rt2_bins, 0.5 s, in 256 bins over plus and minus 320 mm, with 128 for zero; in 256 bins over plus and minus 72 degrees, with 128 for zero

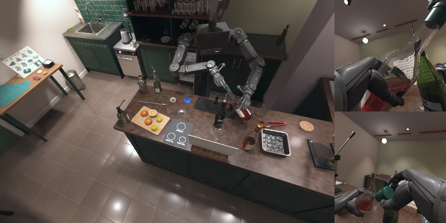R 596 26 322, 55 53 -65, 82 -24 51, 40, tips 13 13 104, 20 65 105, 5 66 105, -8 34 55, -18 33 50. L 701 116 207, 53 -63 -57, -73 -1 -68, 71, tips 12 5 104, 17 -83 106, 3 -74 107, -10 -75 102, -23 -79 90. Base. Camera 1430 -316 1141, -61 -8 -79, 0 99 -10

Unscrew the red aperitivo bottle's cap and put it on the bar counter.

0 128 128 128 128 128 128 163 128 128 128 128 125 128 128 125 128 128 128 128 128 128 128 128 128 128 128 128 128 80 128 128 128 128 128 128 128 128 128 128 130 128 128 128 128 128 128 128
